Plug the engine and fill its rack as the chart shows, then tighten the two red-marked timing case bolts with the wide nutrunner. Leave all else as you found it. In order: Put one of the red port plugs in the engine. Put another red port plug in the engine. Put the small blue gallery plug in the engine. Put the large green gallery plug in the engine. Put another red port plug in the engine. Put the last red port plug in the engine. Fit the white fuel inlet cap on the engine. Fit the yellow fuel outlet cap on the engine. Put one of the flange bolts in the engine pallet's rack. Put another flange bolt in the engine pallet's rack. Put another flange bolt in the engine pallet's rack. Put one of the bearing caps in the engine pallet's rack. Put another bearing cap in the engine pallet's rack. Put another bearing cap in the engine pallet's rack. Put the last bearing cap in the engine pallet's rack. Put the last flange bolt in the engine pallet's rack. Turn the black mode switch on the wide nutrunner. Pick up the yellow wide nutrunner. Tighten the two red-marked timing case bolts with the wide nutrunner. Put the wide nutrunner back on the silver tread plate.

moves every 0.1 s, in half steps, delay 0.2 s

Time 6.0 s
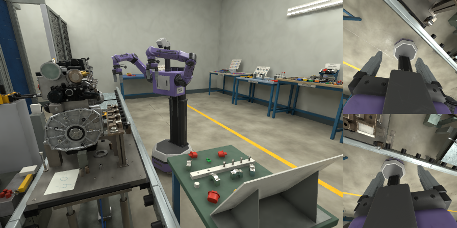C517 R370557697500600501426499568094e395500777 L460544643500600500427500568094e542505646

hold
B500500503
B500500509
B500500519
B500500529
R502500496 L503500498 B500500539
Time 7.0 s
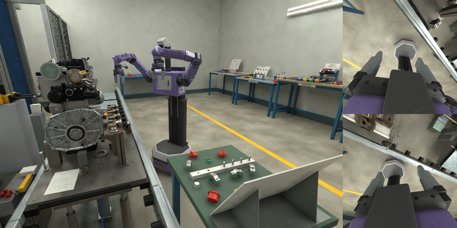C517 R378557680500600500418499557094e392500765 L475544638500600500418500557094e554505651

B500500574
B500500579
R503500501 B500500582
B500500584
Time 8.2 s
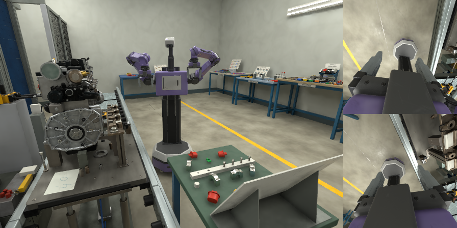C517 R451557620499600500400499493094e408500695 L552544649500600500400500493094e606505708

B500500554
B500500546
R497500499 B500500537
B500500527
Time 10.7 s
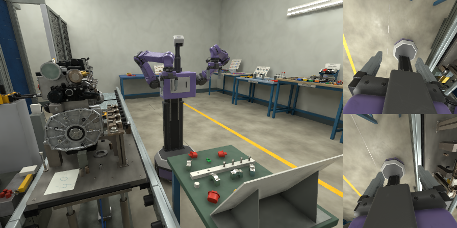C517 R497557570499600500405499470094e440500631 L589544622500600500405500470094e627505695

B576500499
B576500499
B575500499
B574500499
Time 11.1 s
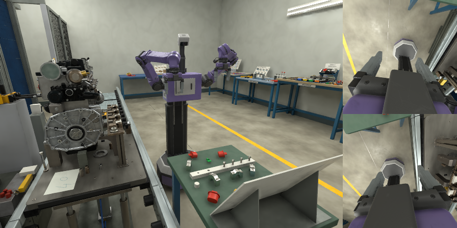C517 R507557537499600500405499470094e451500595 L599544589500600500405500470094e638505658

B572500499
B570500499
B566500499
B562500499
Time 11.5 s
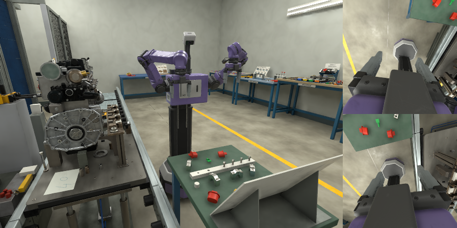C517 R516557508499600500405499470094e460500566 L608544559500600500405500470094e647505629

B556500499
B551500499
B545500499
B538500499
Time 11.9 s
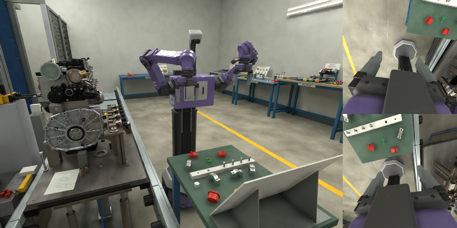C517 R523557484499600500404499470094e467500544 L615544535500600500404500471094e654505606

B531500499
B524500500
B516500500
B508500500
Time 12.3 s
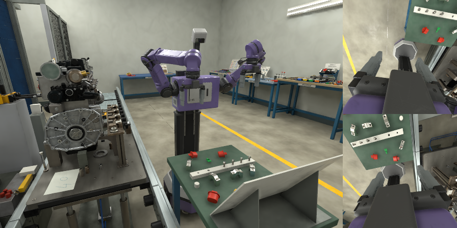C517 R527557470499600500404499471094e471500531 L619544520500600500404500471094e658505592

B502500498
B500500493
B500500485
B500500476
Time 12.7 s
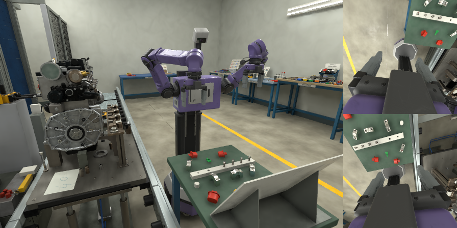C517 R528557467499600500404499471094e471500529 L620544517500600500404500471094e659505590

R498502497 B500500468
L496500498 B501500460
R497500502 B501500453
B501500447
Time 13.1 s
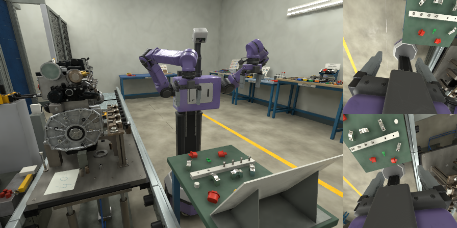C517 R517557469499600500402499478094e464500536 L613544512500600500402500478094e657505580

B501500441
R498498501 B501500435
B501500429
R497498502 B501500424
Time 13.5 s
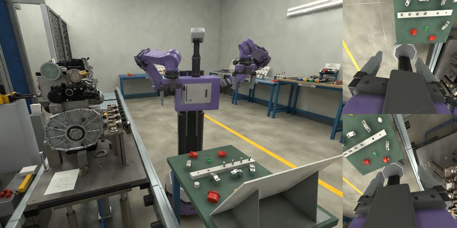C517 R499557473499600500400499491094e456500546 L599544503500600500400500491094e653505566

B501500421
L498500501 B502500418
B502500415
R500500500 B502500413
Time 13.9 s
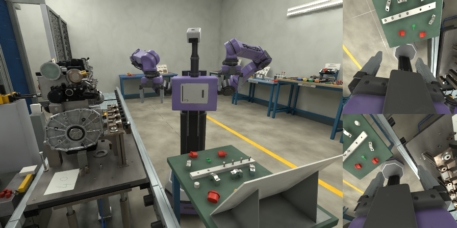C517 R468557488499600500401499516094e443500572 L573544493500600500401500516094e638505538

B501500412
B501500412
B501500412
B502500413
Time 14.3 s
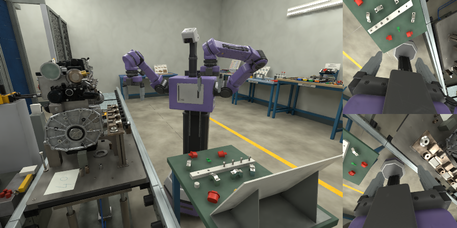C517 R441557510500600501408499540094e437500598 L544544489500600500408500540094e618505517

B502500415
B502500418
B501500422
B501500426
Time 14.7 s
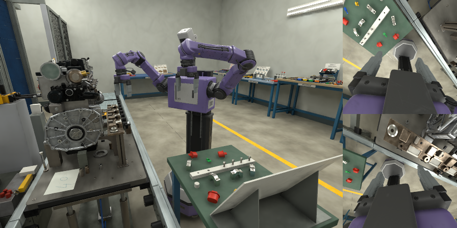C517 R420557538500600501421499561094e438500624 L515544492500600500421500561094e593505501

B501500431
B501500436
B501500442
R501500497 B501500449
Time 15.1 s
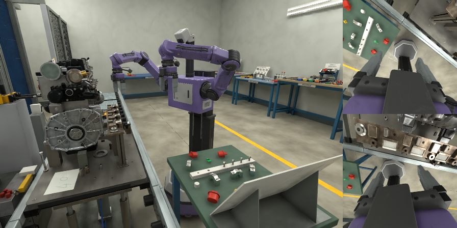C517 R409557566500600500435499576094e444500644 L492544501500600500435500576094e571505493

B501500456
B501500463
B501500470
L502500496 B501500478
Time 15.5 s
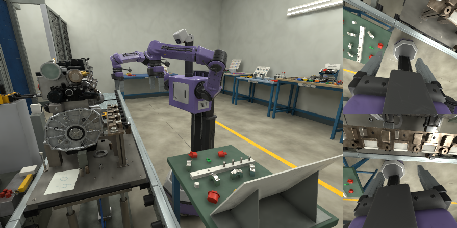C517 R404557585500600501447499585094e450500657 L477544509500600500447500585094e556505490

R501500497 B500500487
hold
hold
hold
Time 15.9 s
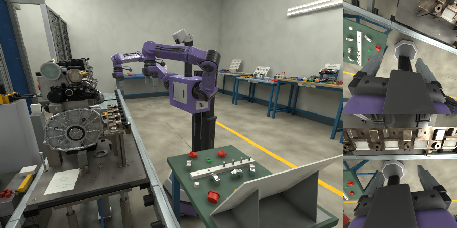C517 R403557593500600501452499588094e452500661 L472544513500600500452500588094e551505490

hold
hold
hold
hold
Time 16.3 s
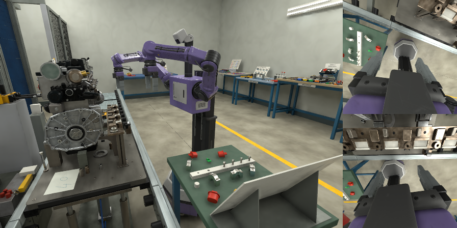C517 R403557592500600501452499587094e452500661 L472544513500600500452500588094e551505490

R503504493496500498500 L500502493500494500500
R505508485492500495500 L500506484500484500500
R511516472484500493500 L498514466500470500500
R516524460477498488500 L499520452500454500500
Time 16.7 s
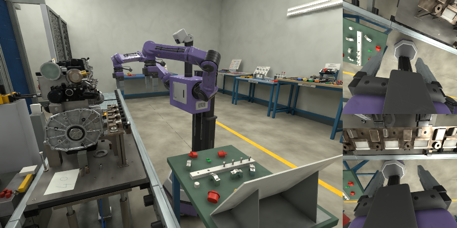C517 R404557591501600499452501587094e452501661 L472544512500600500449500586094e551505489

R521530446468498486500 L499528436500440500500
R524534435462498483500 L501532423500430500488
R525536429458500481500 L503536415500424500500
R526536426457502482500e465544523 L505538411500420500480
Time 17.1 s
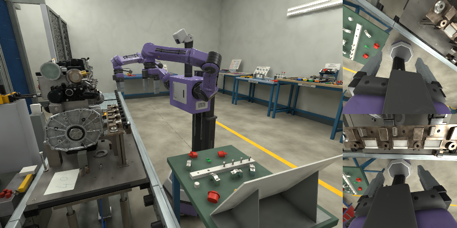C517 R406561585506599488451514586094e450503662 L472547505500600500431500572093e552507488

R524532427455504483500 L510542411500418500500
R524530427455504483465 L511544409500418500500
R524528427455506483500 L518546408498418501500
R524528427455506483460 L520546409498420501500
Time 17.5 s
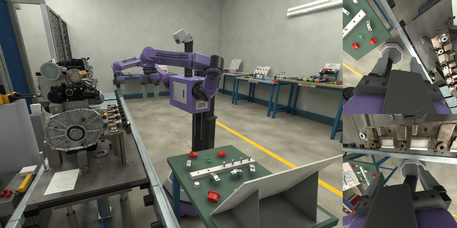C517 R411567573517591463455541580079e444510666 L473554489500600501405500531062e556512483

R525526429455508483467 L525548409497420499500
R527526433457510482500 L527550409499420498497
R528524434457510482500 L531552407500418500500
R534524436458510481500 L535554407500418500500
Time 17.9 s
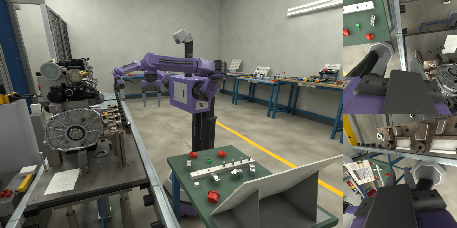C517 R415572561523578442463562569026e439517668 L476562475500600500401500487059e560518480

R539522437458510481500 L541556408500418500500
R548522439458510481500 L544558409499420498500
R556518441457510479500 L547558411499420498500
R563514442457508479500 L550560412498420501500
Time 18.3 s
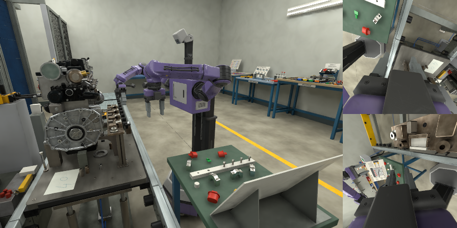C517 R420575551527561425474579555026e435525669 L482571460500600500416500446059e564524477

R569510440458506483500 L555562412498418501500
R573504438459506485500 L560564413500418500500
R572500436462508490500 L563566414500418500500
R569498436463508492500 L567568416499420498500
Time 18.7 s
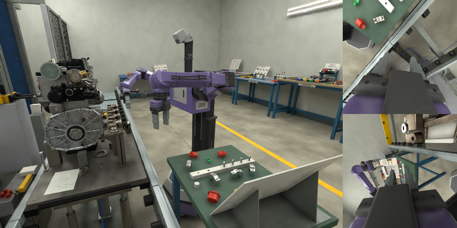C517 R431577542529540413484592536026e431536670 L490580446500600500448500415059e570531474

R566496435466510494500 L570570419499420498500
R561498434467512496500 L575572418499420498500
R558496433471514499500 L579574421500418500500
R556498434476516498500 L581576421500418500500
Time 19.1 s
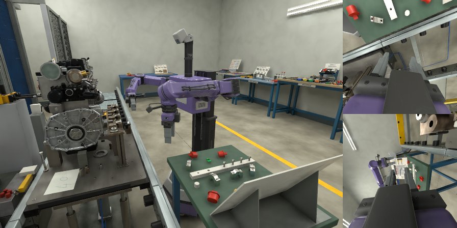C517 R441577531526522406489598519026e428549666 L501591433500600500489500401059e575538473

R555498437477518497500 L584576427500418500500
R554500438481518495500 L588578429499420498500
R553502441483520494500 L592580431499420498500
R552502443484520493500 L596582434497420499500
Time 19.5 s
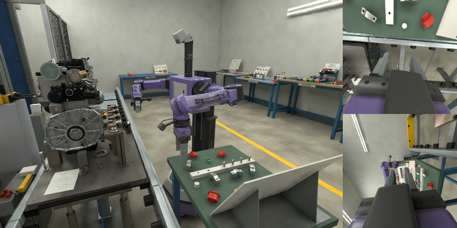C517 R450577521518510402492599508026e427563658 L514603421500600501533501406059e580546473

R554504449489522493500e511562436 L599584436497418499500
R554506454490522492500e513554436 L601584440499420498500
R551506460493520492500 L596578445500426500500
R545508466496516493500 L586570453499434498500
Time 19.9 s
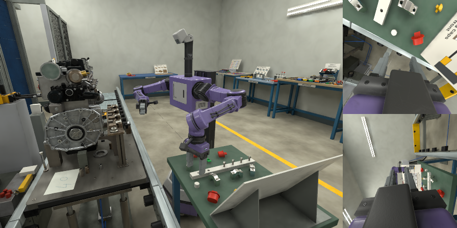C517 R458578513507502400496600502026e428573648 L529616411500600500570500429059e584552474

R534506475497512495500 L567554465497448499500
R523506484498510497500 L548538476497462499500
R514502492 L529522485
L514510492500490500500
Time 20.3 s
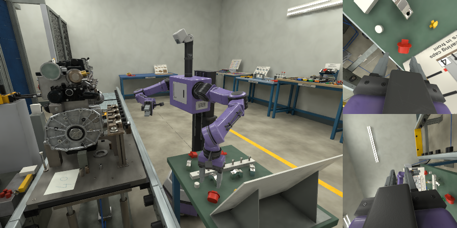C517 R464579508500500400499600500026e430578640 L541626405500600500589500455059e585555474

R503500498
hold
hold
hold
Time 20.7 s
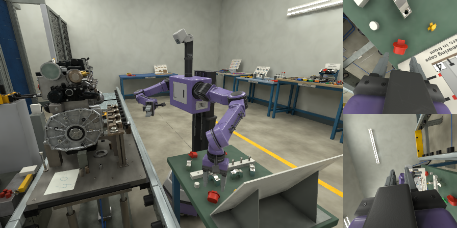C517 R465579507498500400500600500026e431578639 L543627404500600500591500459059e585554474

L499516503
L498534501
L498560501
L499574498500502500500
L500574500
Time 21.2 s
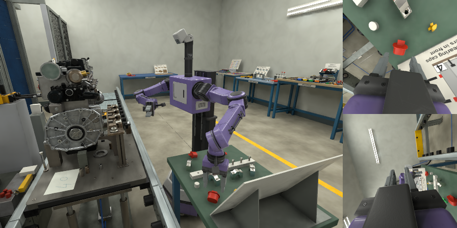C517 R465579507498500400500600500026e431578639 L543630404500600500591500459059e583554474

L500562500
L500546500
L500532500
hold
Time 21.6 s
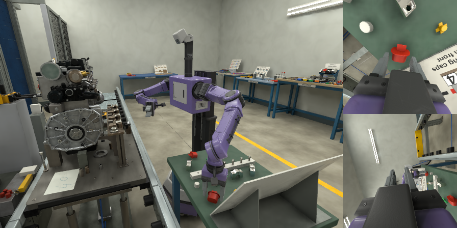C517 R465579507498500400500600500026e431578639 L543641404500600501591500458059e578553472

hold
hold
L500500500
L500500500500500500460
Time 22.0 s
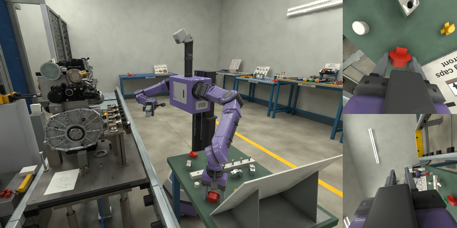C517 R465579507498500400500600500026e431578639 L543644404500600500591500458059e577553472

L500500500500500500460
L500500500500500500460
L500500500500500500490
L500500500500500500490
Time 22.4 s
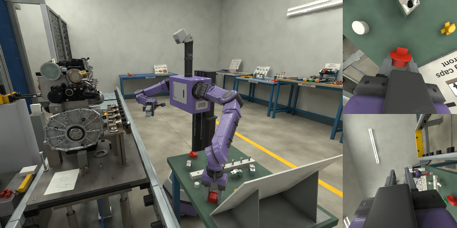C517 R465579507498500400500600500026e431578639 L543644404500600500591500458041e577553472

L498500501500500500490
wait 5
R503498498502498499500 L500490500
R506496499504498500500 L500476500
R509492495511496498500 L502454499
R509490495515498498500 L500434500
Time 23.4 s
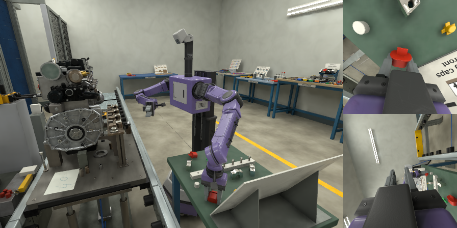C517 R465579507498500400500600500026e431578639 L543644404500600500591500458041e576553472

R506488494518498499500 L491414505
R501490497521500499500 L477402512
R495492499519502500500 L453400523502498499500
R491494501514504501500 L430402535502496499500
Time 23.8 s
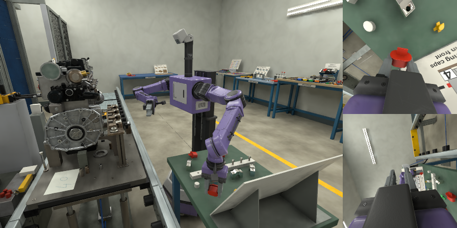C517 R466577506500509400500600509026e429568636 L542632404500600500591500458041e583553474

R492498502 L405410547502494499500
L386414559500494500500
R497500502 L376420569500492500500
L374424577500492500500
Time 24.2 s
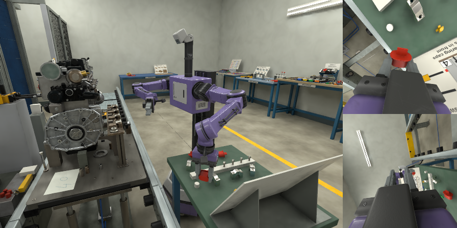C517 R465577506498515401500599515026e428562635 L529617410500600500592500460041e582550473

L376426585500490500500
L379430590500490500500
L382434598500488500500
L386436605501488502500
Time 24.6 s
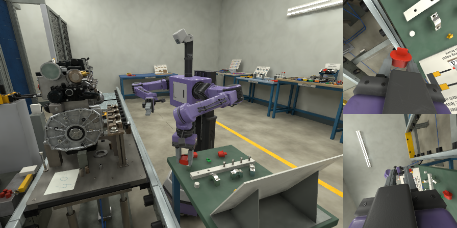C517 R465577506498515401500599515026e428561635 L509605422500600500594499465041e576543473

L389438610501486502500
L395442616501486502500
L400446622503484501500
L406450628502484499500
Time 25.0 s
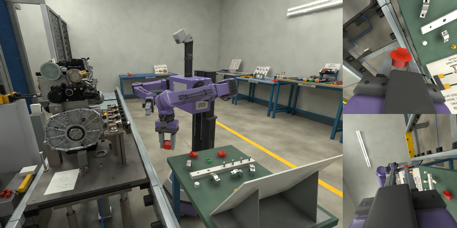C517 R465577506498515401500599515026e428561635 L491595439500600499596500472041e568535473

L413452635503482501500
L418456640500480500500
L426462646501478502500
L435466648501478502500
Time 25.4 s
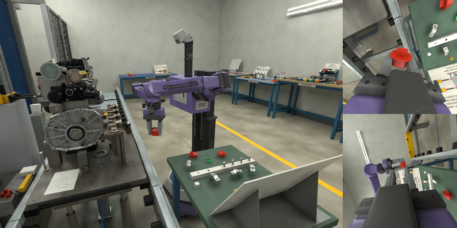C517 R465577506498515401500599515026e428561635 L477588459500600500598499481041e559528474

L447472641501478502500
L457476628501480502500
L469484600500484500500
L478490573502488499500
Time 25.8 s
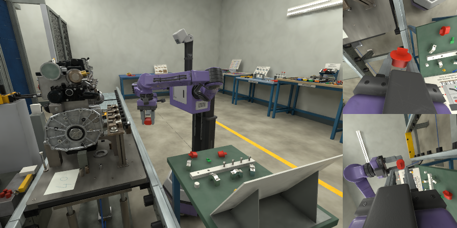C517 R465577506498515401500599515026e428561635 L468583481500600499600500493041e551523477

L488494542
L495498519503496501500
hold
hold
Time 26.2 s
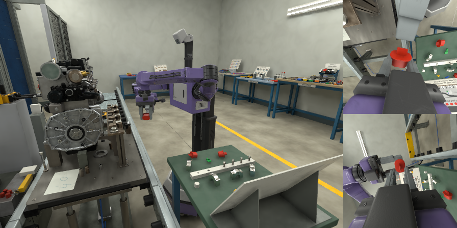C517 R465577506498515401500599515026e428561635 L465582490501600500600499498041e547522478

hold
R500502488
R502504476
R503506459
R502508448 L500500500
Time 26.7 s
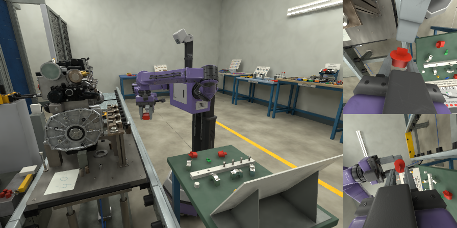C517 R465577506498515401500599515026e428562634 L465582491500600500600500498041e548522478

R502508452
R499506463
R499504479502500499500
hold
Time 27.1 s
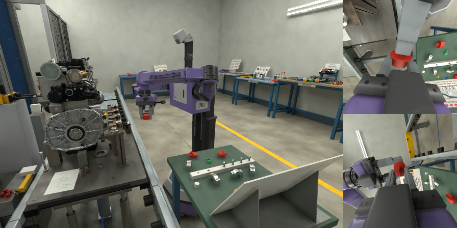C517 R465578498498515401500599515026e430562628 L465582490500600500600500498041e548522478

hold
hold
hold
R500498500500500500474
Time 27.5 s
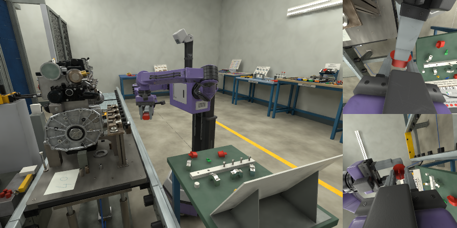C517 R465578496498516401501599516026e430562626 L465582491500600500600500498041e548522478

hold
hold
R500500500
hold
